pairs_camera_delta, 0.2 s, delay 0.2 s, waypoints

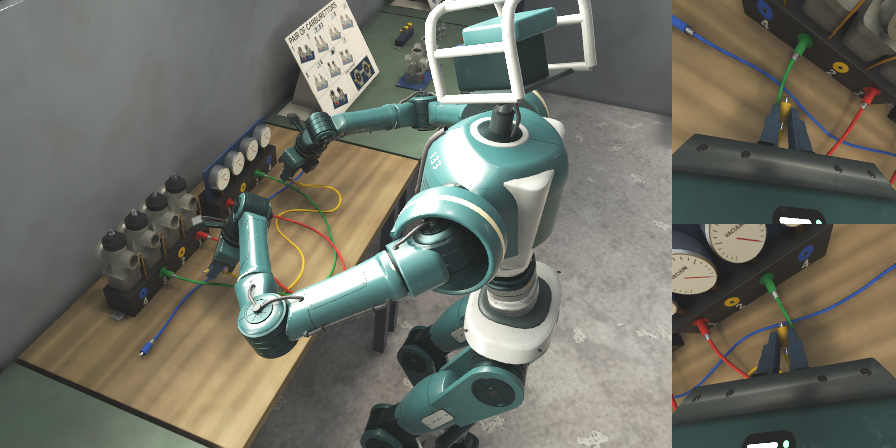R -126 -129 1647, -43 47 77, 65 -43 63, 12. L -268 100 1378, -49 62 62, 7 -68 73, 12. Base. Camera 1023, 1 -77 -64

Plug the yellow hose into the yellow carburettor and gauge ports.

R: position x=-25 y=+25 z=-12 rotation rx=-0.4 ry=-6.6 rz=-4.8 grip=-12 | L: position x=-9 y=-14 z=+31 rotation rx=+0.9 ry=+7.1 rz=+6.3 grip=-12 | base forward=+1 left=+0 turn_left=+0.0
